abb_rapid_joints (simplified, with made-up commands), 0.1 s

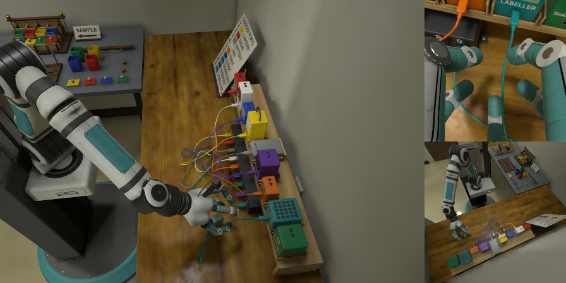R joints 41 13 115 74 34 32, 602 -289 138, 77 4 -64, -41 -73 -55, 52, tips 0 -34 146, 32 -11 147, 20 27 147, -20 27 147, -32 -10 146. Torso joints 470. Base. Camera 509 -632 906, 9 62 -78, 99 -13 1
MoveAbsJ [40.8,13.4,115.3,74.2,33.8,32.3], v10, fine, tool0;
g_MoveTo 51.8;
Set_thumb [0.0,-34.0,146.2];
Set_index [32.1,-10.6,146.8];
Set_middle [19.8,27.3,146.7];
Set_ring [-20.3,27.4,146.8];
Set_little [-32.1,-10.2,146.5];
Set_torso [470.5];
Set_base [0.0,0.0,0.0];

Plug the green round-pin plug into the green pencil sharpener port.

MoveAbsJ [41.2,11.8,116.0,66.9,35.5,22.4], v300, fine, tool0;
g_MoveTo 51.9;
Set_thumb [0.0,-33.8,146.3];
Set_index [32.8,-10.8,146.8];
Set_middle [20.0,27.3,146.7];
Set_ring [-19.6,26.6,146.7];
Set_little [-32.2,-10.2,146.4];
Set_base [0.1,0.1,0.0];
